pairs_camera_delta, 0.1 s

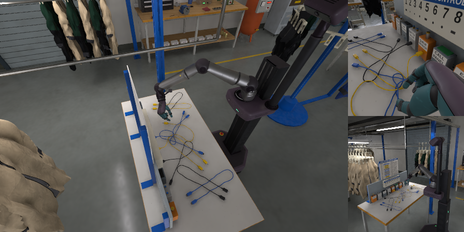R -29 14 1247, 55 70 45, -39 69 -61, 12, tips 15 28 124, 16 67 125, 7 43 75, -10 40 66, -21 39 59. Base. Camera 1087, 1 -65 -76

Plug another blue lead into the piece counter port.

position x=+36 y=-13 z=+31 rotation rx=+0.3 ry=-17.3 rz=-20.8 grip=+1 thumb thumb_x=+0 thumb_y=+0 thumb_z=+0 index index_x=+0 index_y=+0 index_z=+0 middle middle_x=-1 middle_y=+1 middle_z=+0 ring ring_x=+0 ring_y=+0 ring_z=+0 little little_x=+0 little_y=+0 little_z=-1 | base forward=+0 left=+0 turn_left=+0.0
